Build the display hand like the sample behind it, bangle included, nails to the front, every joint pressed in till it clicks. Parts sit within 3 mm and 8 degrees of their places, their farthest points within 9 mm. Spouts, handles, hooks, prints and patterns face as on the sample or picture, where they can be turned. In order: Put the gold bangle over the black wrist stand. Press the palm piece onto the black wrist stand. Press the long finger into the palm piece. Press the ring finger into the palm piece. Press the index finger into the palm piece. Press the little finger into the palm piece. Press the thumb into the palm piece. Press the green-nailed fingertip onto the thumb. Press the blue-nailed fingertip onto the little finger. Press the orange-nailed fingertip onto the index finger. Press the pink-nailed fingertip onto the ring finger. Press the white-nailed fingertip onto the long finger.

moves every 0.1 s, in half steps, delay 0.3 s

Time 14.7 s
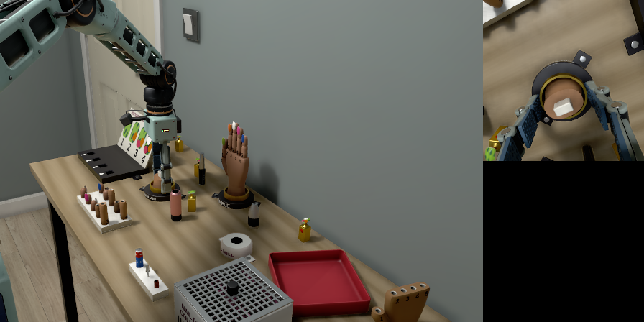C524 R454632520499600500459499591065e428516450

hold
R500494500
R499482499499500499500
R500464497499500499463
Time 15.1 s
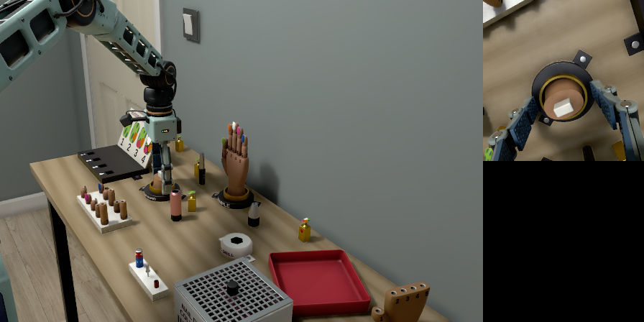C524 R454632520499600500459499591079e428516450

R503440494
R512418490
R526410475
R542416460
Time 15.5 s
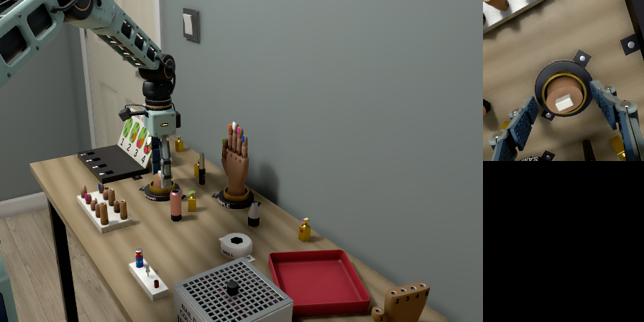C524 R454627520500600500459500591075e428514449

R557434446
R566454439
R572472433497502500500
R576486428
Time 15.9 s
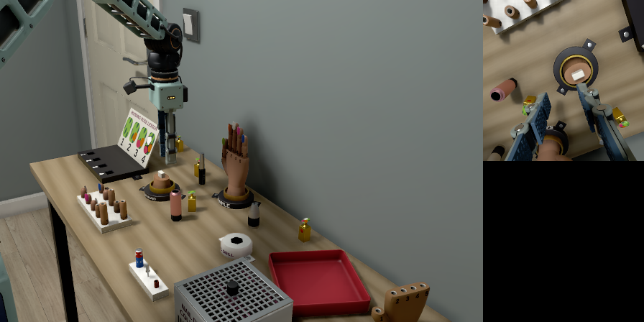C524 R461608513500600500459500591042e429501442

R577496427
R574502427500502500500
R574504427
R577504427
